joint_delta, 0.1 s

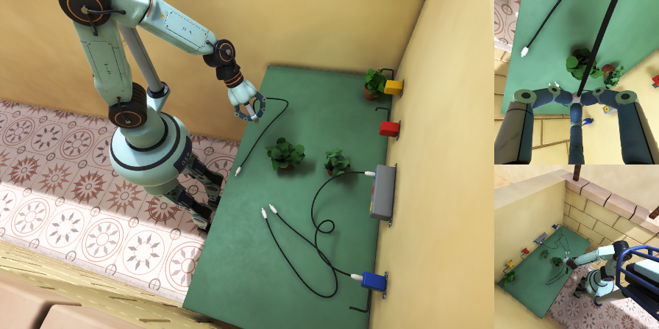R joints -27 4 133 -52 32 67, 399 93 237, 42 -22 -88, 91 9 41, 10, tips 0 -15 132, 11 8 132, -9 5 130. Torso joints 314. Base. Camera 654 -472 1043, -26 42 -87, 95 28 -15

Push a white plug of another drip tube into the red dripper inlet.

R487533445531470361490t500504497i496494496m500500501 B500500500
